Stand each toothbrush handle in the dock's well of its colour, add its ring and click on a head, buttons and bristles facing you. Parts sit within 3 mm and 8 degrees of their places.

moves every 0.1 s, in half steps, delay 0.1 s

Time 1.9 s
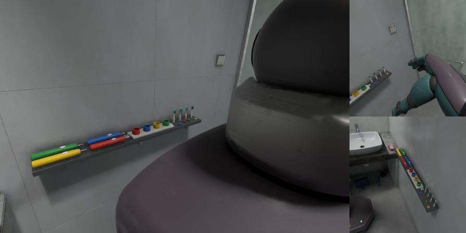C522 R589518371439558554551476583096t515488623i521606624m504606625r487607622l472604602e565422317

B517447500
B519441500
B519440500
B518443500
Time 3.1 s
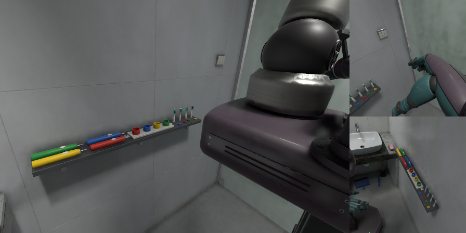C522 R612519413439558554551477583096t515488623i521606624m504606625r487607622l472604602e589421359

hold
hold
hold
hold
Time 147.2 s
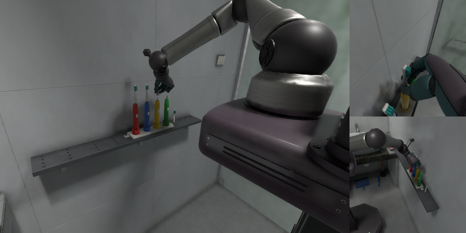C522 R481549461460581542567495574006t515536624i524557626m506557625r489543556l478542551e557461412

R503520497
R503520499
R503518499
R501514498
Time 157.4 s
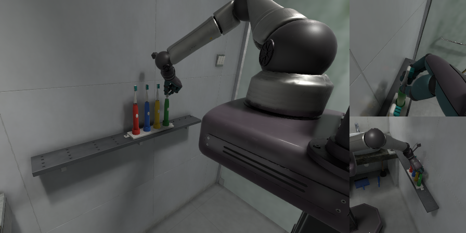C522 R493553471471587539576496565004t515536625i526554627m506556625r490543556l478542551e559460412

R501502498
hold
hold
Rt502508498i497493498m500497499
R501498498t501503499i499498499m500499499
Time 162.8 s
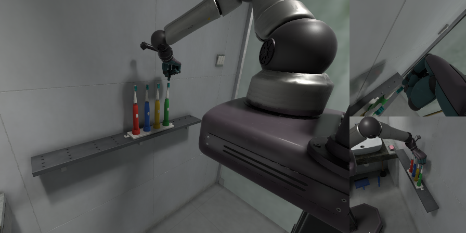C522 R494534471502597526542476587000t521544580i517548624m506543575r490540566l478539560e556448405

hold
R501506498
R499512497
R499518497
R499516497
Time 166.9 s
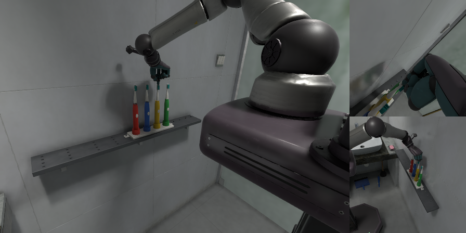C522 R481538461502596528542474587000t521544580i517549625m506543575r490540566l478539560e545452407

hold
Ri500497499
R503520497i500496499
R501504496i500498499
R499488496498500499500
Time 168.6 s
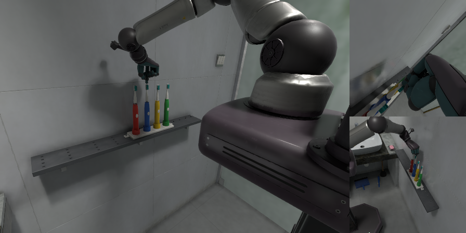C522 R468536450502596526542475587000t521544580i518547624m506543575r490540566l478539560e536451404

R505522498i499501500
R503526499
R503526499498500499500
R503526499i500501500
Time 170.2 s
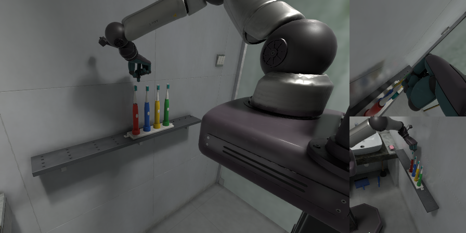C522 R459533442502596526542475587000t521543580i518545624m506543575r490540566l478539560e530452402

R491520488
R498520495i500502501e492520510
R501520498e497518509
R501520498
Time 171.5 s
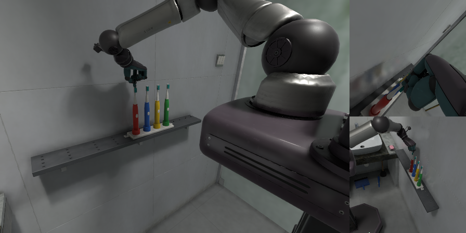C522 R456538440502596528542474587000t521544580i518546624m506543575r490540566l478539560e524456403

R506474496499500502500
R513462492502500505500
R533464480503500510500i500501500
R549478468502500513500
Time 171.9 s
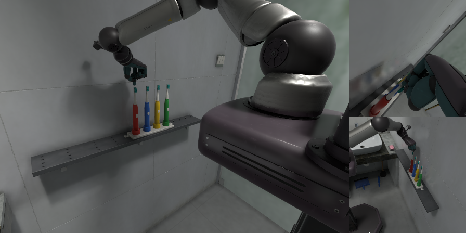C522 R456536440501596528542475587000t521544580i518545624m506543575r490540566l478539560e526454402

R575494454501502522500e573460498
R592504443502502530500i500501500e592456496
R603514441503502539500e603460496
R603524443504500544500e602468493
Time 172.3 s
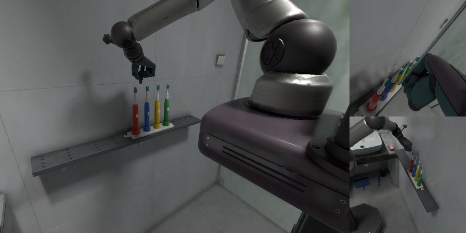C522 R466533433490595529546478586000t521543580i518545623m506543575r490540566l478539560e538446401

R596536451503502546500i500501500
R590542455501502545500
R584546460501502545500
R580544460503502541500e571520516
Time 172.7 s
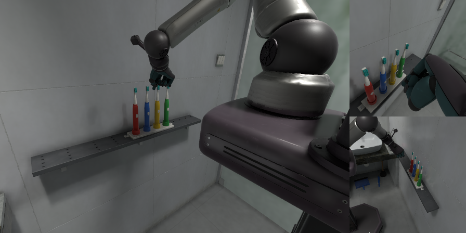C522 R482538424465588532551489586000t521543580i518544623m506543575r490540566l478539560e554442400

R565536466501500532500
R547526474500500523500
R526514486500500513500
hold
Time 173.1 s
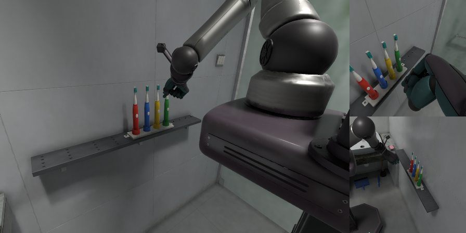C522 R493544418448579533552499585000t521543581i518544623m506543575r490540566l478539560e565446402

hold
hold
Ri499505502
Rt500501508i498513504m500500504r500500501
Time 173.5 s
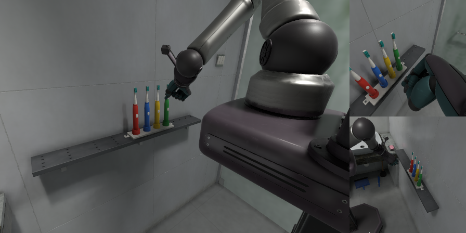C522 R494545417446577533552500585000t521543581i518544623m506543575r490540566l478539560e566446403

Rt498493528i498528506m499503520r500498513l500498505
Rt496469541i501544502m498524541r498511539l500501527
Rt495451533i503545498m499555543r497547553l496525546
Rt496454514i503528497m499551527r497564538l493560537
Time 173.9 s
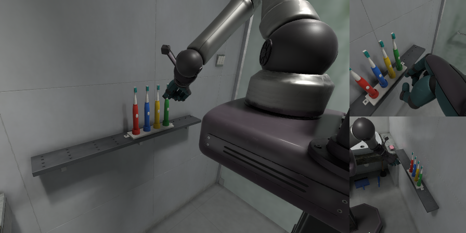C522 R494545417446577533552500585026t518526618i517580629m505556609r489543596l479536579e566446403

Ri503518496m500533507r500546515l493559514
Rt499489498m500517500r501521499l499534497
Rr500511498l501512495
Rl501507497
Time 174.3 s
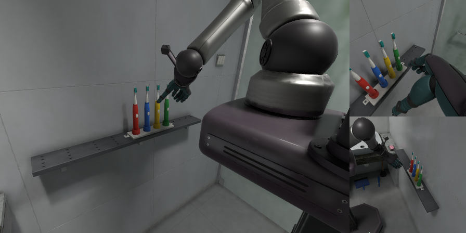C522 R494545417446578533552500585096t515489623i521605625m504604626r488600623l471598605e566446403

Rl500505497
Rr500501500l500503498
hold
hold
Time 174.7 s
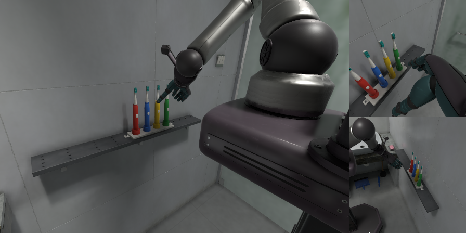C522 R494545417446578533552500585096t515488623i521605624m504607626r487607622l472601604e566446403

hold
hold
hold
hold
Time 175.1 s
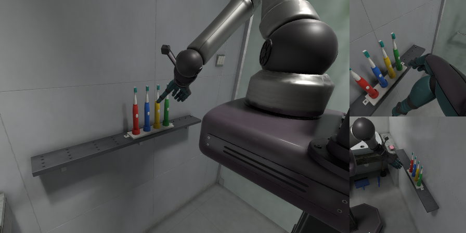C522 R494545417446578533552500585096t515488623i521605624m504607626r487607622l473601604e566446403

hold
hold
hold
hold
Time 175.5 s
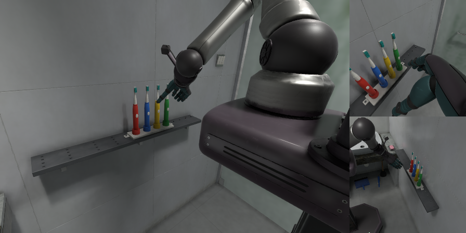C522 R494545417446578533552500585096t515488623i521605624m504607626r487607622l473601604e566446403

done
